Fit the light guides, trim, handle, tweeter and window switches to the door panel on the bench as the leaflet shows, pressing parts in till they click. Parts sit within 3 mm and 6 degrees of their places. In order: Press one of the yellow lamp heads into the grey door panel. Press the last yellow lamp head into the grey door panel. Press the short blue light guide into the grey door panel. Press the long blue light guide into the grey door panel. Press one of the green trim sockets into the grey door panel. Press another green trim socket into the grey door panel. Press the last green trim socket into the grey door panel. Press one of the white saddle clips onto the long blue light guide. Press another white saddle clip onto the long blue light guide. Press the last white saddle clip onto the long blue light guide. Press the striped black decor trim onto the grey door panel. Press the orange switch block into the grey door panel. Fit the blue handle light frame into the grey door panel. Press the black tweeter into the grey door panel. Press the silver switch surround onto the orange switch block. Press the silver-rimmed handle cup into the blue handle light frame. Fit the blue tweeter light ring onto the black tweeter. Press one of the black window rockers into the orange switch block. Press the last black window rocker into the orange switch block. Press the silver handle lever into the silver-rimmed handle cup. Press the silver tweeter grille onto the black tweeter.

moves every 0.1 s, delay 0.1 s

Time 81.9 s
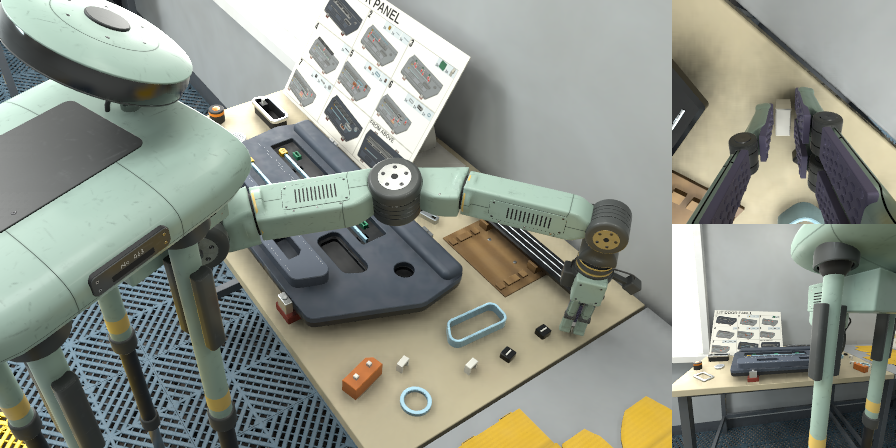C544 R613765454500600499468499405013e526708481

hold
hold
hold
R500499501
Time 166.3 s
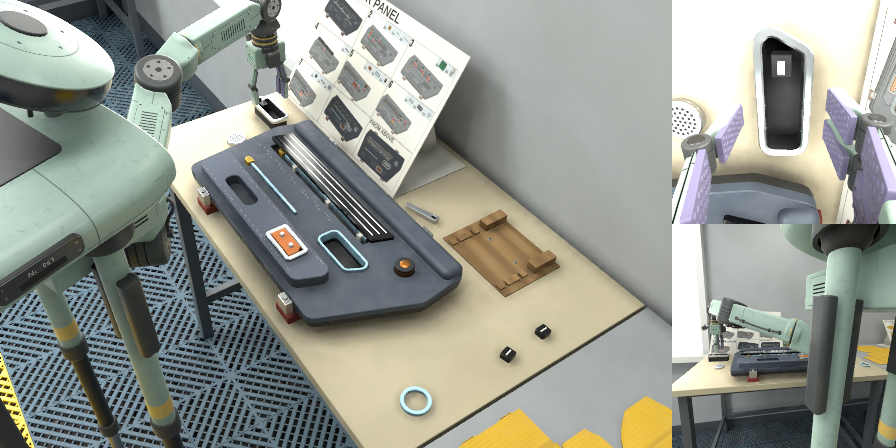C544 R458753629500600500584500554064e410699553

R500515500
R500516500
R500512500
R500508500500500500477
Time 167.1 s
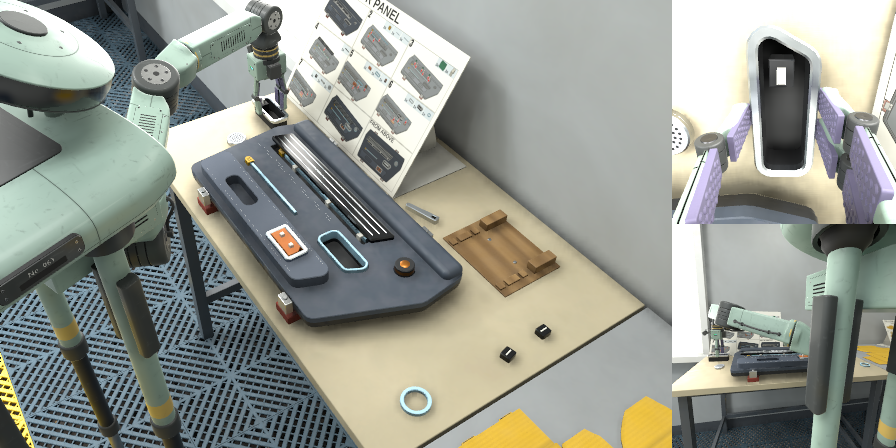C544 R458761629500600500584500554052e408702554

hold
R500499500
R500492500
R500483499
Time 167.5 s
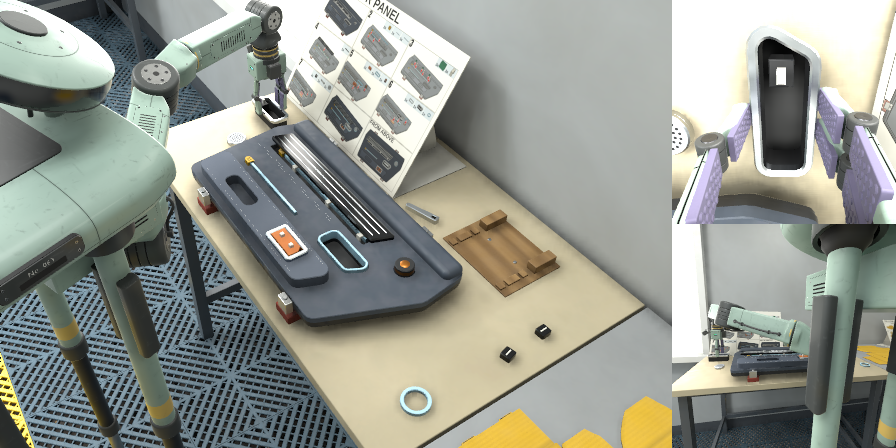C544 R458761629500600500584500554051e408702554

R502470495500503500500
R504459489500508500500
R507454477500516500500
R511457465500523500500
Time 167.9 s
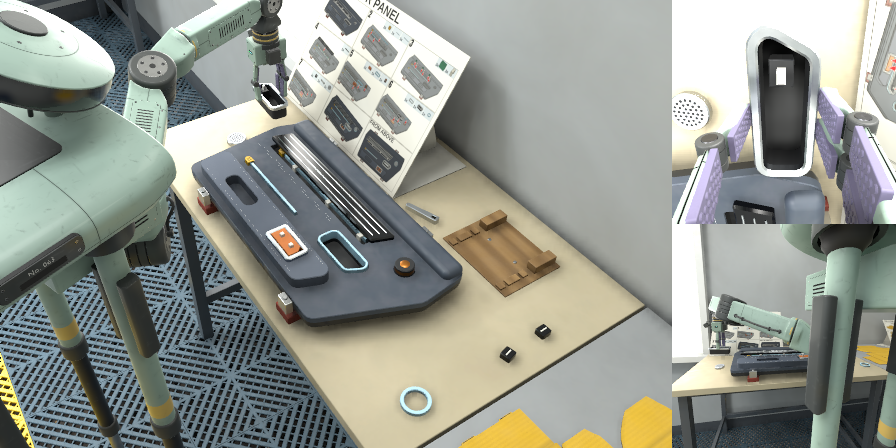C544 R459747626500600501589499546051e407696552

R515468454500530500500
R518479446499535500500
R519490442499538500500
R519497442499539500500
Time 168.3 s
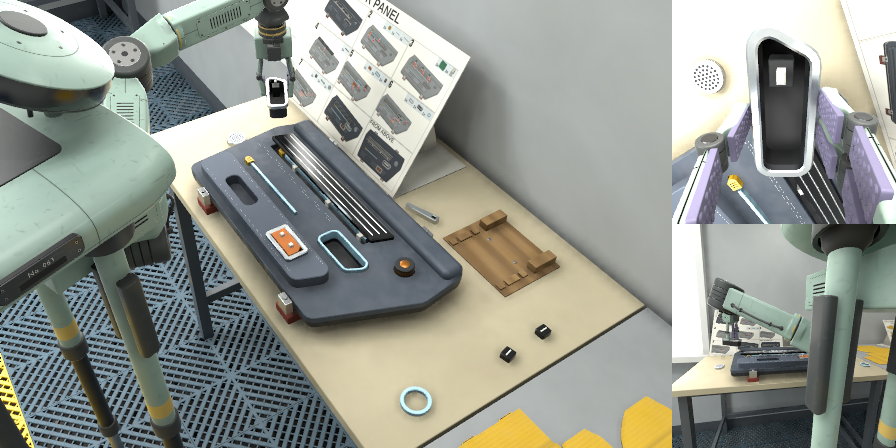C544 R466735605500600502600500502051e398685548

R520500443498538501500
R520501441498539501500
R520501442499539500500
R520501442499539500500
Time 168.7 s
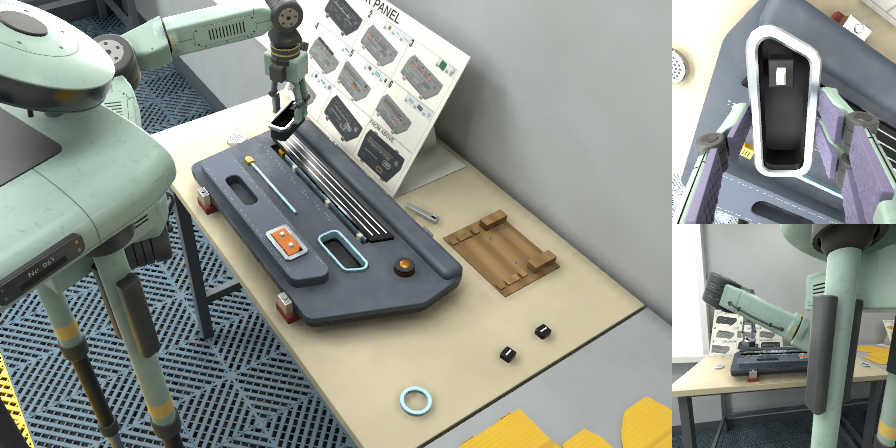C544 R474734581500600501585501448051e392683545

R519500442498538500500
R519500443498538500500
R520501441499539500500
R520501441499539500500
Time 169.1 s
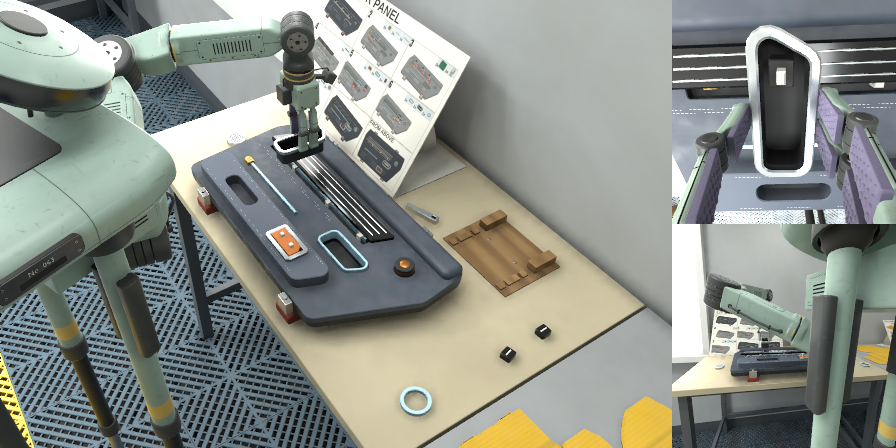C544 R482734557500600501544501410051e392684546

R520500441499539500500
R520500442499539500500e527508507
R520500442499539500500e532509507
R520500442499538500500
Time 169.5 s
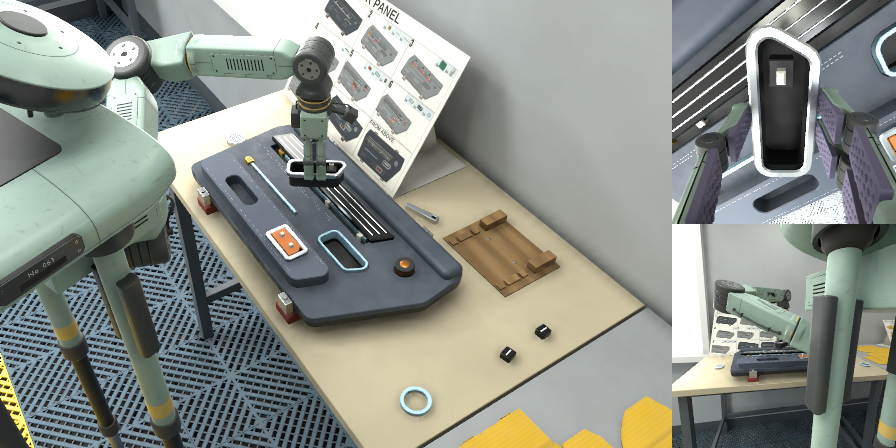C544 R491735532500600501488501401051e401685548

R520500442499538500500
R519501443500538500500
R517503448500535500500
R515507455499530500500
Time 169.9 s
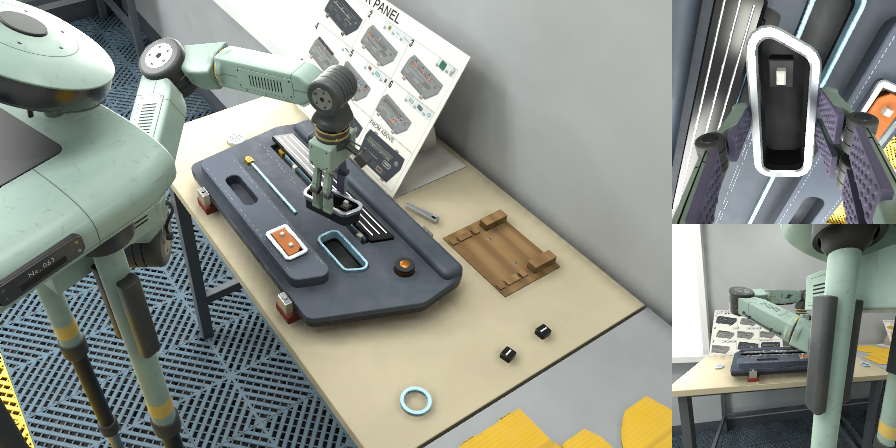C544 R499735507500600501437501423051e418687549

R512515466499523500500
R508521476499516500500
R503519488499507499500
R501514496
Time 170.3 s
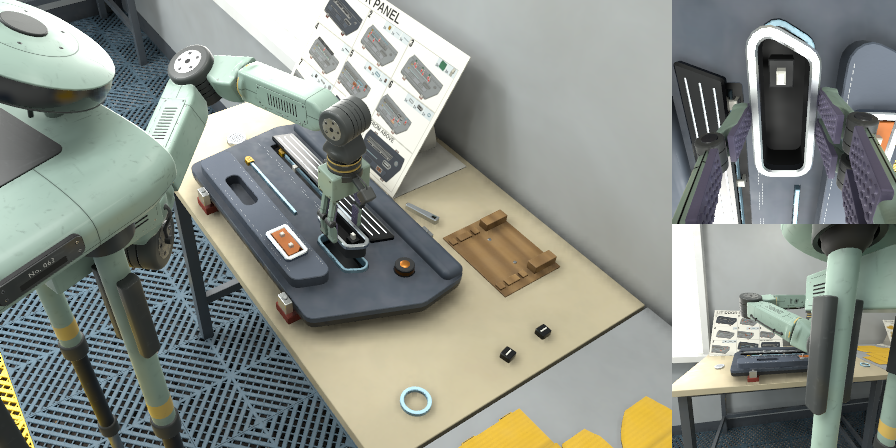C544 R504742494499600500416500446051e432691548

R500506500500500500500
hold
hold
hold
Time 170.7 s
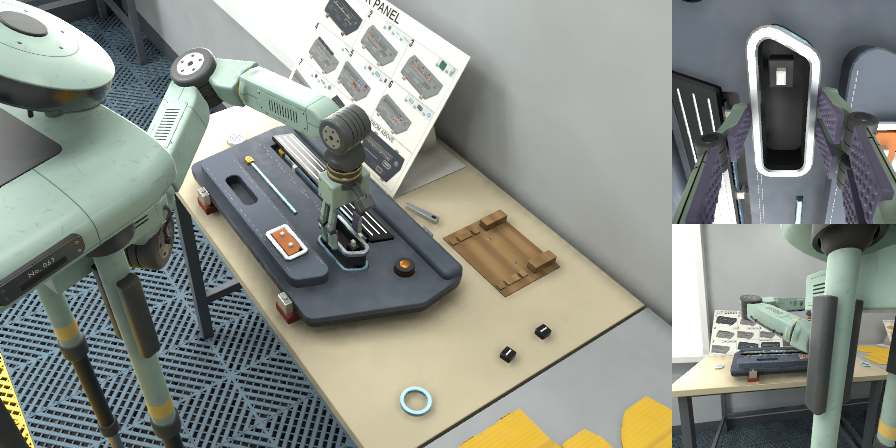C544 R504744494500600500416500446051e433692549

R500502500499500499500
R499504500
R499505500
R499505500
R500508500500501500500
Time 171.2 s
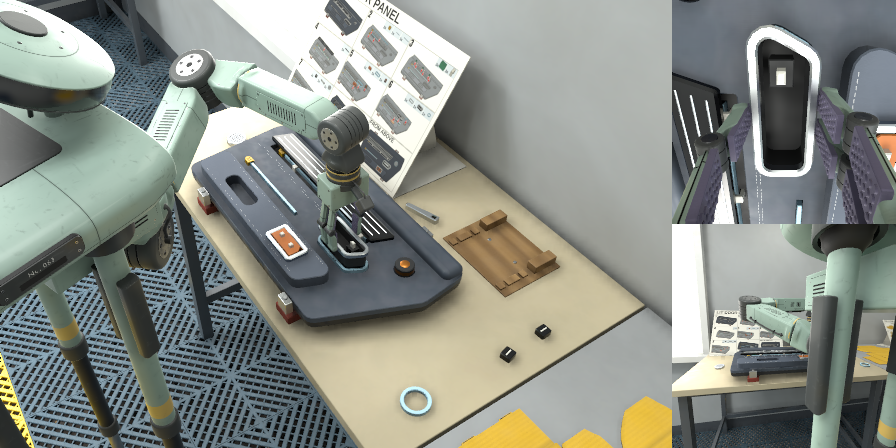C544 R504746494501600499416500446051e432693549

R500510500
R500512500
R500512500
R500512500
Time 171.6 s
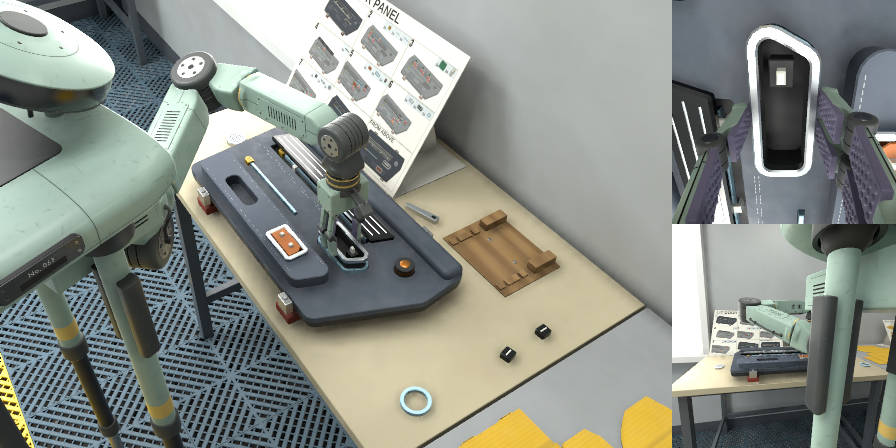C544 R504750494501600499415500447051e432695550

R500511500
R500513499
R501515499
R501515499
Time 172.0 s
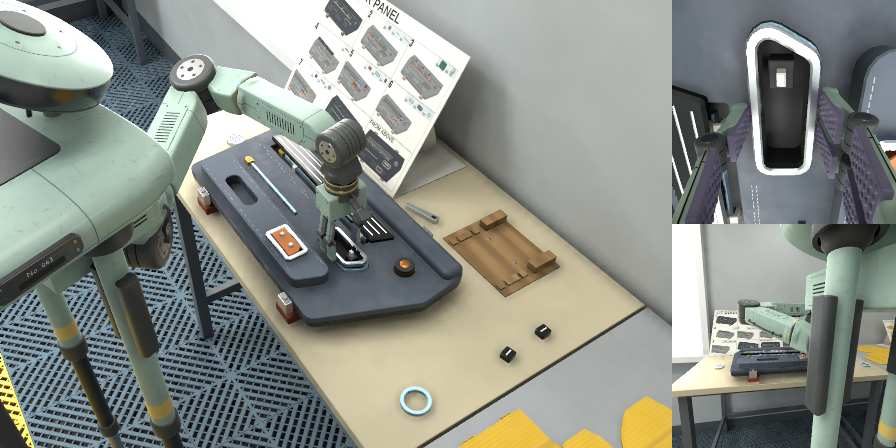C544 R503753494501600499415501447052e432697550

R501510499
R501503499
R501497499
R501496499
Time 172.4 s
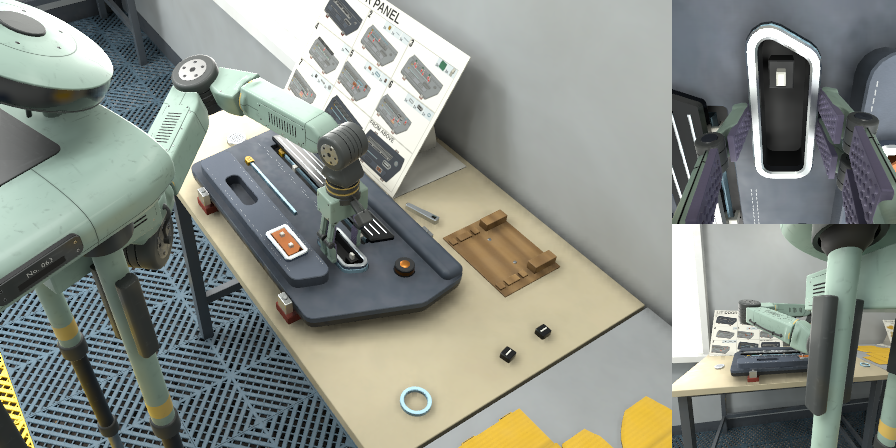C544 R503754494501600500415500447051e432697550

hold
hold
R501496499500500500510
R501496499500500500509
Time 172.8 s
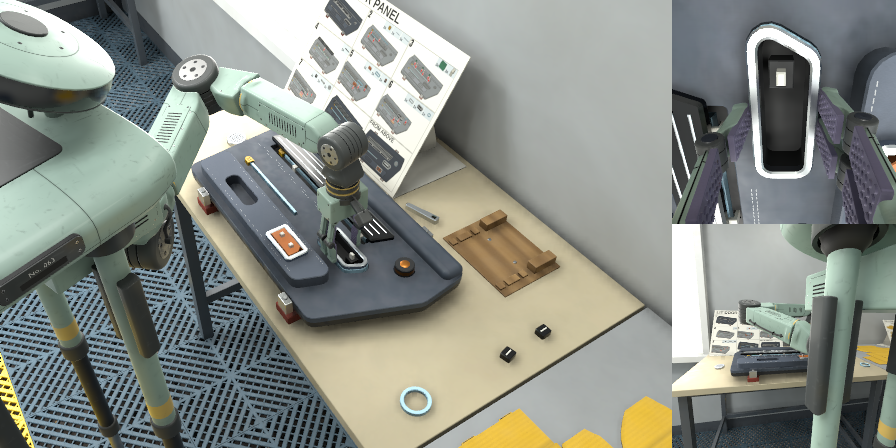C544 R503754494501600500415500447051e432697550

hold
hold
R500496501
R500488500
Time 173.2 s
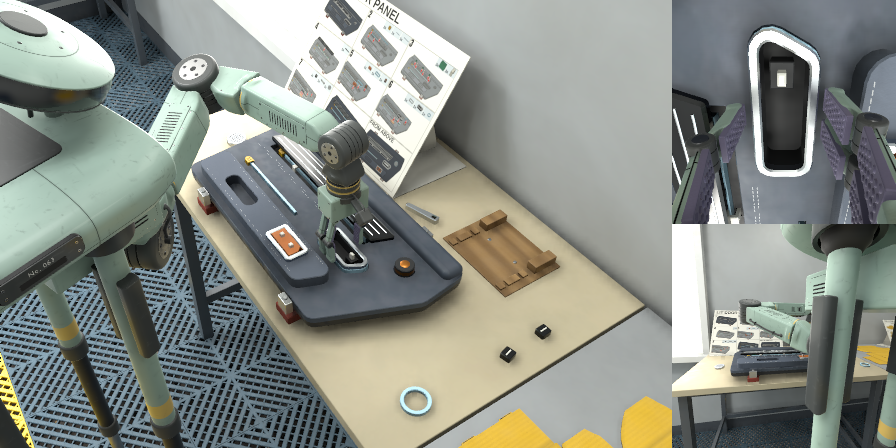C544 R504753494500600500415500447060e433696550

R500481499500500500508
R500478498
R503481492
R507490483
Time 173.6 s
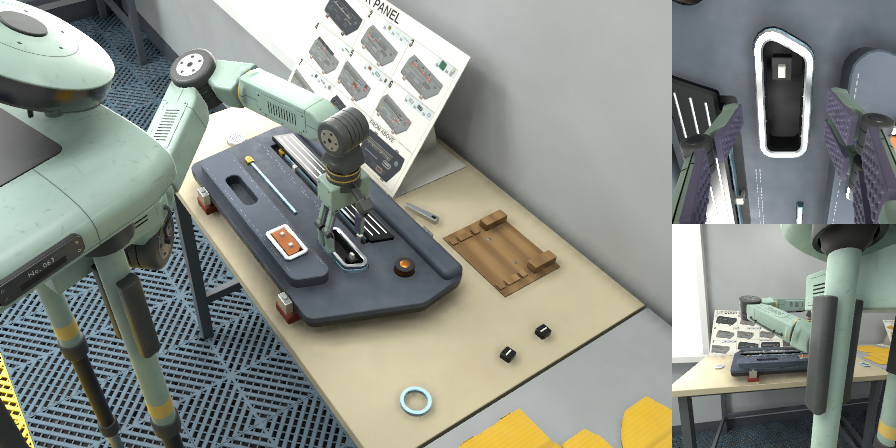C544 R504744493501600499415500447068e432693549

R512498471
R517500457
R520500449
R523500442
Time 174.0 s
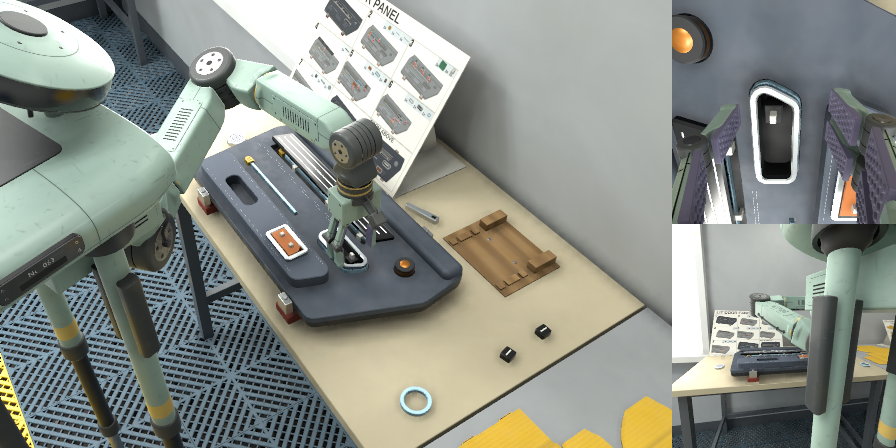C544 R510743479500600500415500447068e443689544

R523500442e552499468
R524500440e555511465
R523503442e550511462
R523509441e546507457
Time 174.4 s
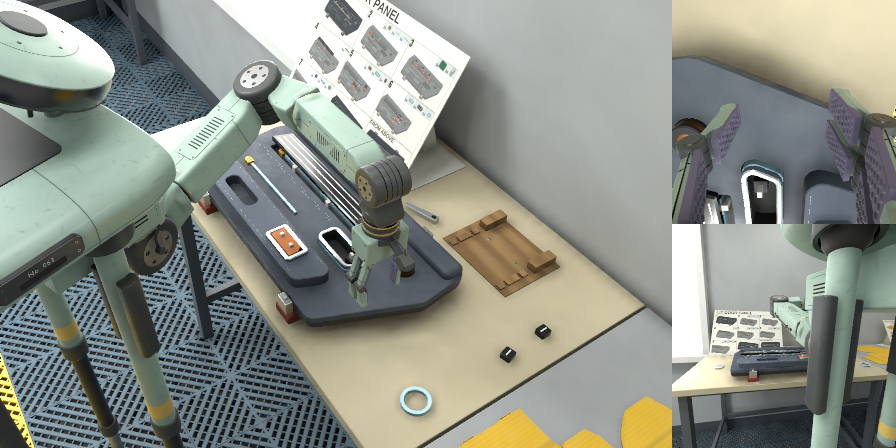C544 R520743454500600500415500447068e466689530

R524517441
R523527442
R522534445
R519535454
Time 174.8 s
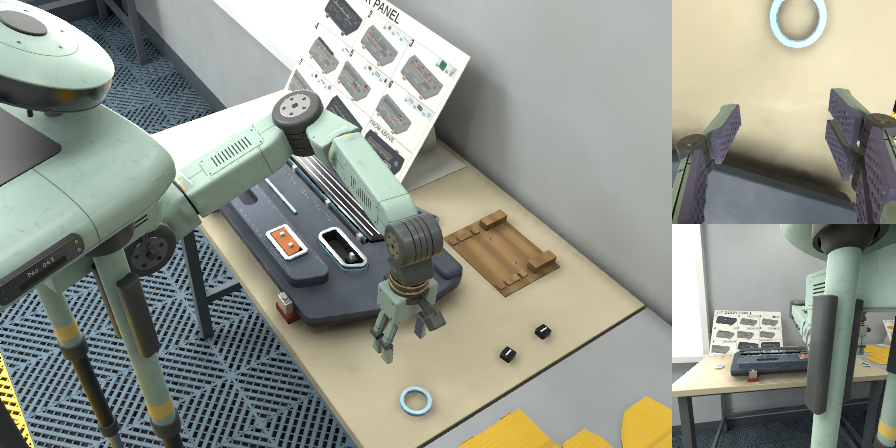C544 R530752429499600500415500447068e485692511

R514530464
R509519478500499499500
R505511489
hold
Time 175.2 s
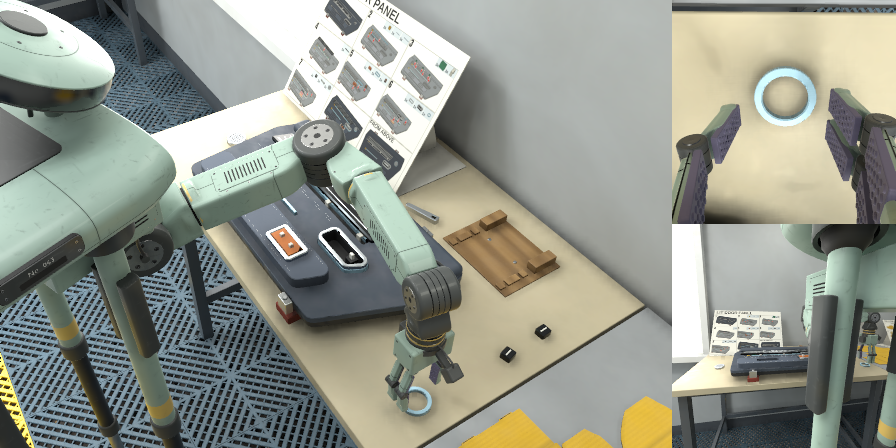C544 R535762415500600501416500446068e494698496

R501501500
hold
hold
R500504500499501500500
R500508500
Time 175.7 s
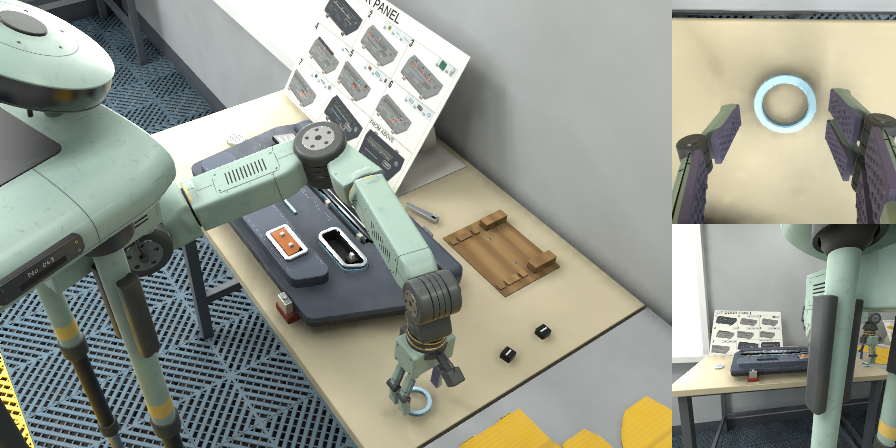C544 R535763415500600500416500446068e494699495

R499511500
R499512500
R500509500
R500505500500500500477
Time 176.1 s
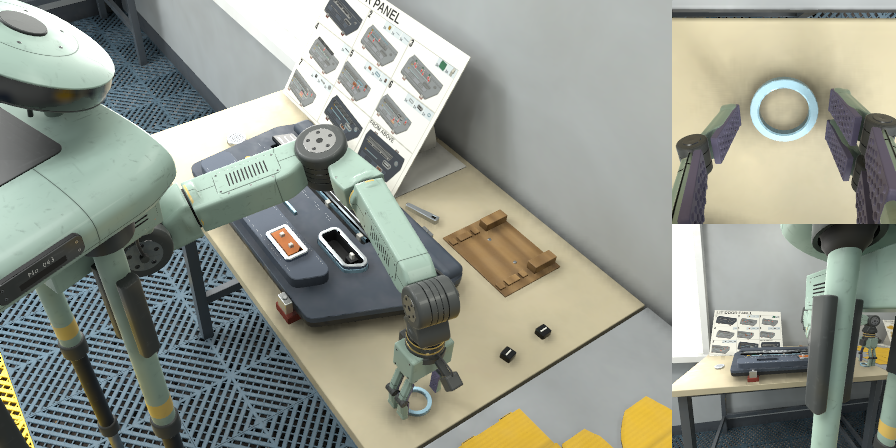C544 R535767415500600500415500447068e495701496

R500502500
R500501500
hold
hold
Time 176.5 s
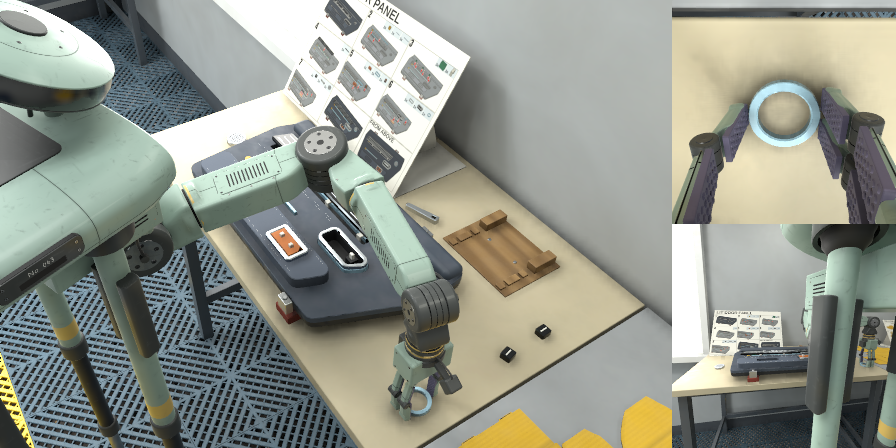C544 R535769415500600500415500447055e495701496

hold
R500499500
R500493501
R500483504
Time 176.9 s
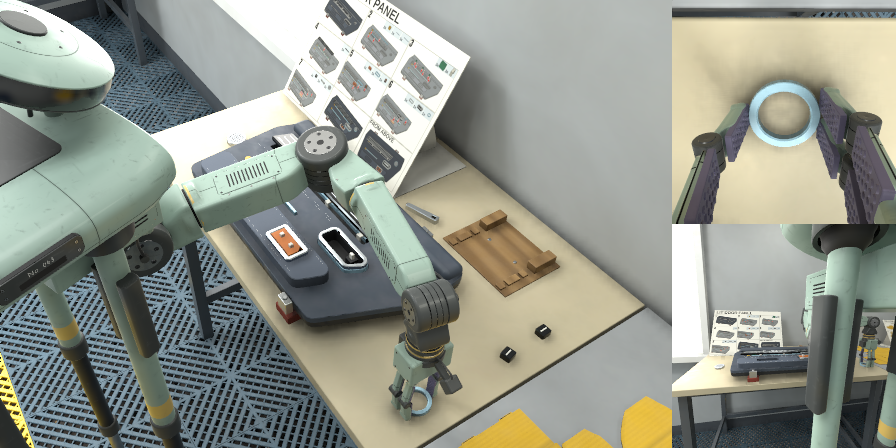C544 R535769415500600500415500447054e495701496

R500470513
R500460523
R500458535
R500463546
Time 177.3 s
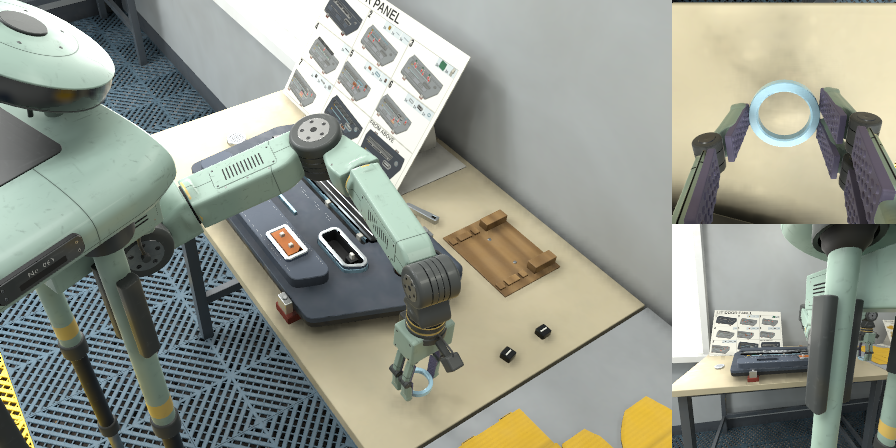C544 R535757420501600499415500447054e492696500

R500476554
R500489556
R500497557
R500500558
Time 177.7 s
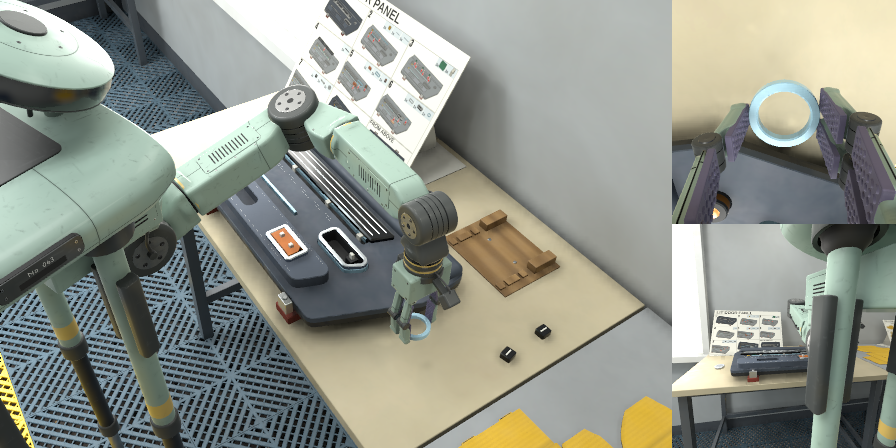C544 R535746442501600499415500447054e482691515

R500500558
R500500557
R500500552
R500501545
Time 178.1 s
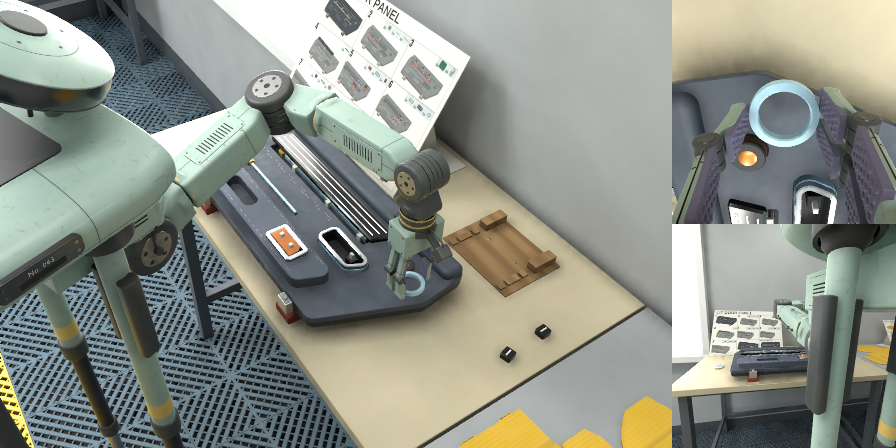C544 R535745466500600499415500447054e470693529

R500501534
R500501523
R500503512501499500500
R500507504
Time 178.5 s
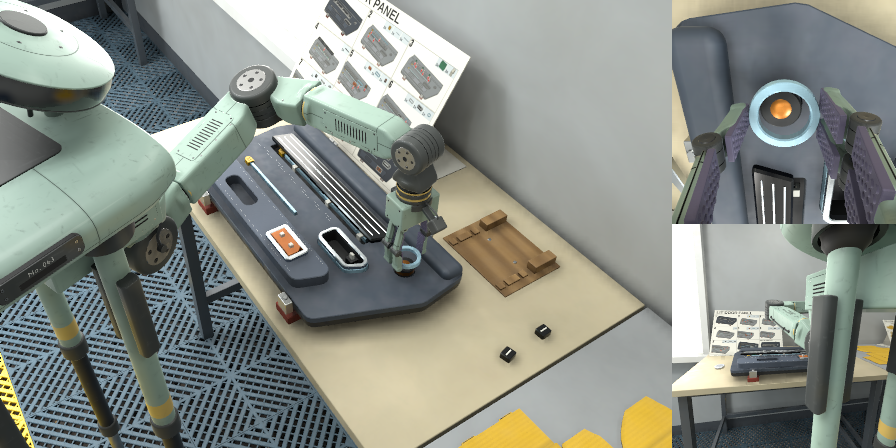C544 R535746482500600499415500447054e462694536

R500510501
R500510500
R500506500
hold
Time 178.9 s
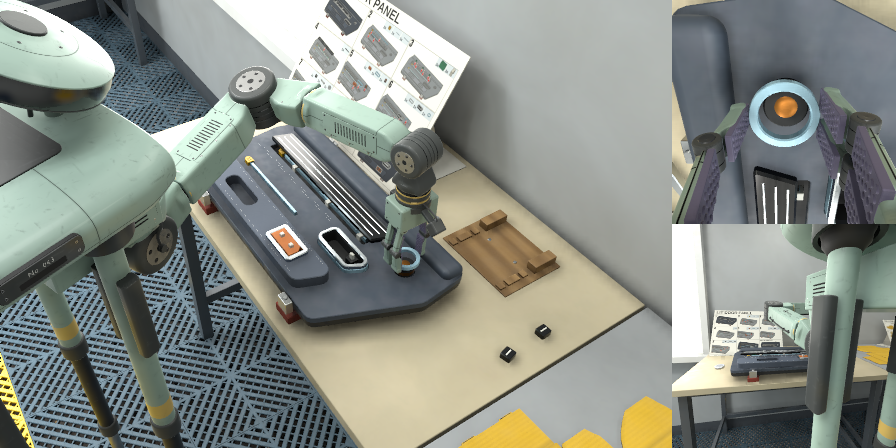C544 R535749483500600500416500446054e462695536

hold
R499502499
R499504499
R499506500
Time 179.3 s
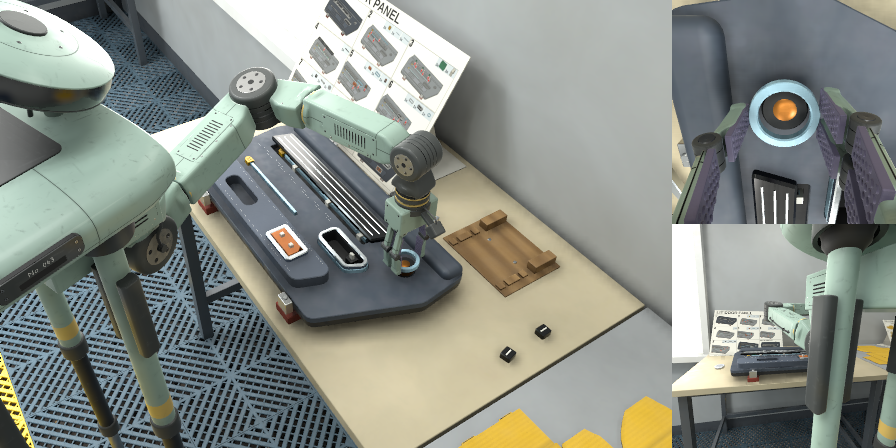C544 R534750483500600500416500446054e462696537

R500506500
R500507500
R500508500
R500509500
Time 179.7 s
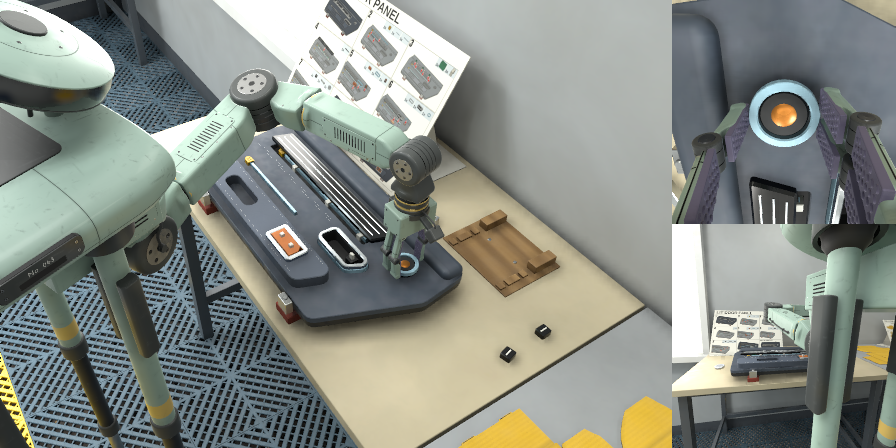C544 R534753483500600500416500446054e462697537

R500509500
hold
R500502500
R500501500
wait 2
